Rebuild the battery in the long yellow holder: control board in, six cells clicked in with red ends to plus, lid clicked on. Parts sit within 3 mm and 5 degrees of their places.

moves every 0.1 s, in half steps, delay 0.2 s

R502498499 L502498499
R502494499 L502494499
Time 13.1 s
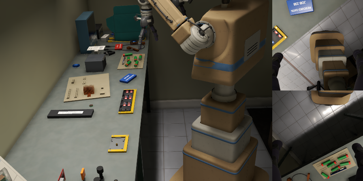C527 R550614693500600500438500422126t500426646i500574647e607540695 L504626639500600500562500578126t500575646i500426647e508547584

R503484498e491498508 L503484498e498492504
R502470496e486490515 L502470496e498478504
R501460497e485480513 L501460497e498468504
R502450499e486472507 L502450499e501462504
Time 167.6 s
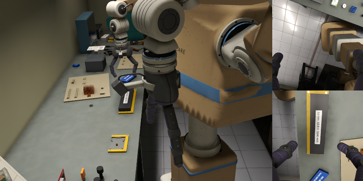C527 R473642580500600500400500505074t500454646i500545646e512553605 L507587376500600500470500595126t500575646i500426647e552512343

hold
hold
R498498494
R497498492
hold
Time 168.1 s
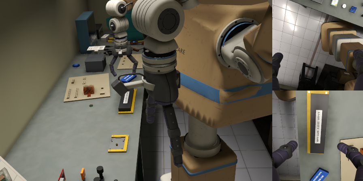C527 R473642580501600500400501505074t500454646i500545646e512552605 L507587376500600500470500595126t500575646i500426647e552512343

hold
hold
hold
hold
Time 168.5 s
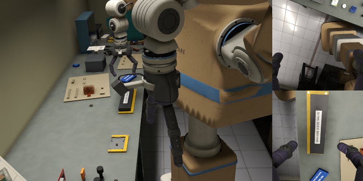C527 R473642580501600500400501505074t500454646i500545646e512552605 L507587376500600500470500595126t500575646i500426647e552512343

hold
hold
hold
hold
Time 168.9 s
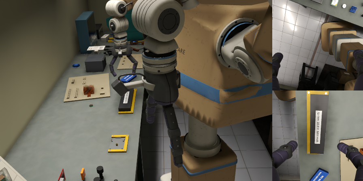C527 R473642580501600500400501505074t500454646i500545646e512552605 L507587376500600500470500595126t500575646i500426647e552512343

hold
hold
hold
hold
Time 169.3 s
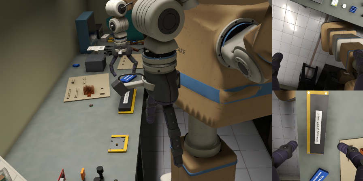C527 R473642580501600500400501505074t500454646i500545646e512552605 L507587376500600500470500595126t500575646i500426647e552512343

done
